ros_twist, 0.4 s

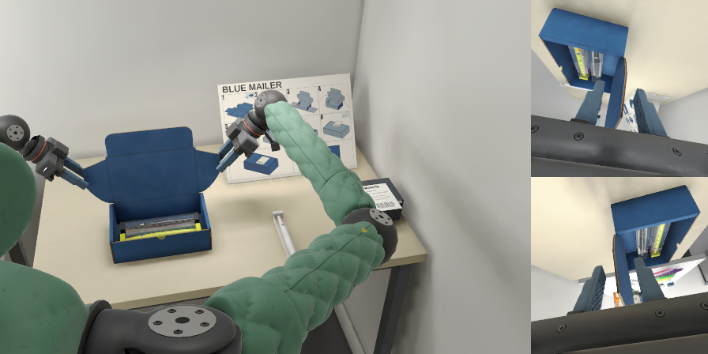R 937 -203 1022, -17 64 -75, -97 -25 0, 39. L 849 144 1021, 16 -65 -74, 97 24 0, 40. Base. Camera -293 -334 1880, 81 0 -59, 2 -100 2

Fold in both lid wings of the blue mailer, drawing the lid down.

right_twist: {linear: {x: -0.007, y: 0.025, z: -0.034}, angular: {x: 0.00, y: 0.00, z: 0.00}}
right_gripper: {position: 0.039}
left_twist: {linear: {x: 0.006, y: -0.030, z: -0.032}, angular: {x: 0.00, y: 0.00, z: 0.00}}
left_gripper: {position: 0.040}
cmd_vel: {linear: {x: 0.000, y: 0.000}, angular: {z: 0.000}}
